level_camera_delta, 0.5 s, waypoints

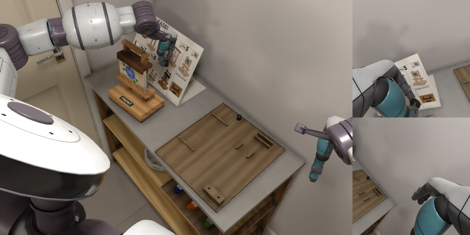R 381 707 474, 0 100 0, 52 0 86, 119, tips 21 -14 152, 30 130 154, 6 130 155. L -44 831 1016, -6 99 -8, -51 -10 -85, 5, tips 21 -40 153, 24 -75 155, 9 -56 79. Base. Camera 1129, 0 76 65, 100 0 0

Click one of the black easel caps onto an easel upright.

R500500500500500500500t500500500 L430426526498522501495t503482495i503517495m500500500 B500500500
